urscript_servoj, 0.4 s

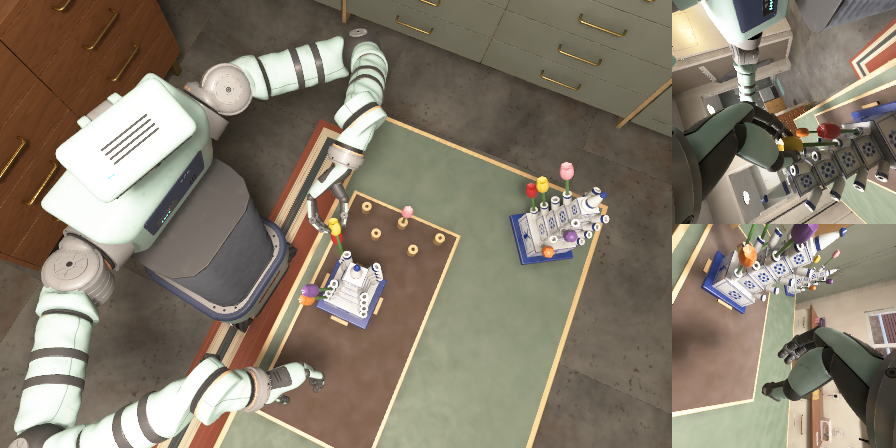R joints 107 81 -66 110 113 -73 12, 552 -190 204, 36 -21 -91, 50 87 0, 41, tips 12 12 105, 18 66 106, 3 66 105. L joints 72 70 -21 121 138 -70 -66, 451 93 230, 64 -54 -54, 66 75 3, 17, tips 12 -24 104, 18 -55 105, 3 -53 105. Torso joints 148. Base. Camera 590 -129 1102, -15 25 -96, 86 52 0
servoj([1.8691, 1.4059, -1.1462, 1.9172, 1.9646, -1.2801, 0.2052]) # right
rq_move(125) # right
set_thumb([0.012, 0.012, 0.105]) # right
set_index([0.018, 0.066, 0.106]) # right
set_middle([0.003, 0.066, 0.105]) # right
servoj([1.2495, 1.2210, -0.3633, 2.1087, 2.4030, -1.2156, -1.1448]) # left
rq_move(201) # left
set_thumb([0.012, -0.024, 0.104]) # left
set_index([0.018, -0.055, 0.105]) # left
set_middle([0.003, -0.053, 0.105]) # left
set_torso([0.148])
set_base([0.000, 0.000, 0.0000])

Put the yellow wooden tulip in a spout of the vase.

servoj([1.8631, 1.4038, -1.1484, 1.9170, 1.9591, -1.2747, 0.2035]) # right
set_thumb([0.013, 0.012, 0.105]) # right
servoj([1.2545, 1.2068, -0.3994, 2.0833, 2.4097, -1.2180, -1.1672]) # left
rq_move(247) # left
set_thumb([0.013, -0.034, 0.101]) # left
set_index([0.018, -0.049, 0.103]) # left
set_middle([0.004, -0.050, 0.104]) # left
set_torso([0.149])
